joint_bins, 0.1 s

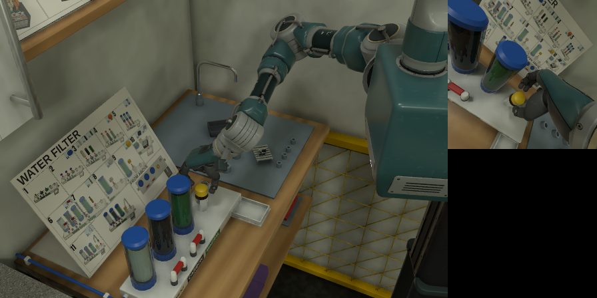R joints 62 55 -97 123 20 -75 97, 461 -155 111, 2 0 -100, 98 -22 2, 44, tips 16 17 124, 24 76 125, 6 77 125, -10 40 66, -22 39 60. Torso joints 852. Base. Camera 282 708 962, 10 -76 -64, -99 -12 -2

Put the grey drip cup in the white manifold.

129 129 129 130 130 127 127 116 128 128 128 128 128 128 128 128 128 128 128 128 128 128 128 128 128 128 128
